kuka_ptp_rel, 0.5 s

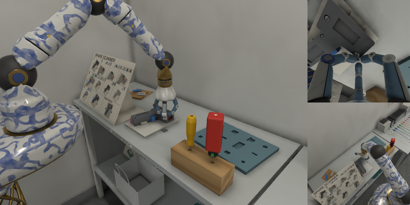R joints 2 49 -17 94 22 40 47, 548 -122 849, 1 1 -100, 21 -98 -1, 11, tips 0 -14 133, 11 7 133, -12 6 133. Torso joints 575. Base. Camera -13 -743 1303, 57 71 -42, 77 -64 -5

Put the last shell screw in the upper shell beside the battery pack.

PTP_REL {A1 -0.06, A2 -0.44, A3 -0.17, A4 0.02, A5 -0.15, A6 0.43, A7 0.06}
GRIP(17.1)
